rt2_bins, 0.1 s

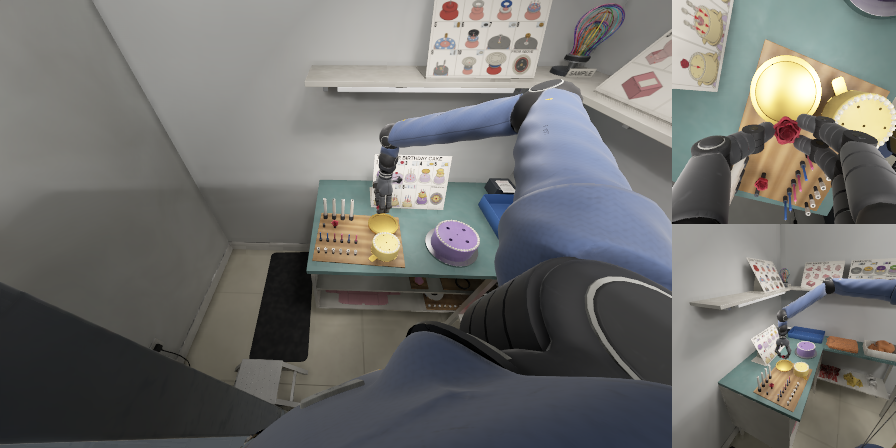R 740 -624 165, -1 0 -100, -96 29 1, 25, tips 0 -23 177, 15 26 178, -15 24 178. Base. Camera 126 -49 910, 60 -32 -73, -48 -88 0

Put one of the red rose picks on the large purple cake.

0 128 127 128 128 128 128 238 128 128 128 128 128 128 128 128 128 128 128 128
